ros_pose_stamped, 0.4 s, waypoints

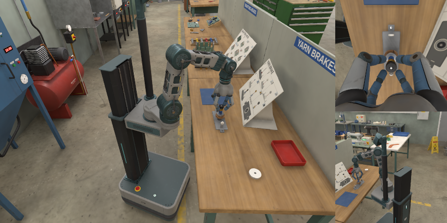R 440 136 115, 0 0 -100, 91 -41 0, 42, tips 0 -30 158, 30 0 158, 0 31 157, -30 0 157. Base. Camera 561 -870 827, -34 72 -61, 92 40 -4
pose: {position: {x: 0.4399, y: 0.1358, z: 0.1155}, orientation: {x: -0.839, y: -0.544, z: 0.001, w: 0.000}}
gripper: {position: 0.0418}
thumb: {thumb_x: 0.0000, thumb_y: -0.0300, thumb_z: 0.1576}
index: {index_x: 0.0300, index_y: 0.0000, index_z: 0.1577}
middle: {middle_x: 0.0000, middle_y: 0.0307, middle_z: 0.1574}
ring: {ring_x: -0.0298, ring_y: 0.0000, ring_z: 0.1571}
base: {forward: 0.0000, left: 0.0000, turn_left: 0.000}

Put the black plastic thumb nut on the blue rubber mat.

pose: {position: {x: 0.4402, y: 0.1359, z: 0.1158}, orientation: {x: -0.837, y: -0.547, z: 0.001, w: 0.000}}
gripper: {position: 0.0320}
thumb: {thumb_x: 0.0000, thumb_y: -0.0250, thumb_z: 0.1576}
index: {index_x: 0.0250, index_y: 0.0000, index_z: 0.1577}
middle: {middle_x: 0.0000, middle_y: 0.0257, middle_z: 0.1574}
ring: {ring_x: -0.0258, ring_y: 0.0000, ring_z: 0.1571}
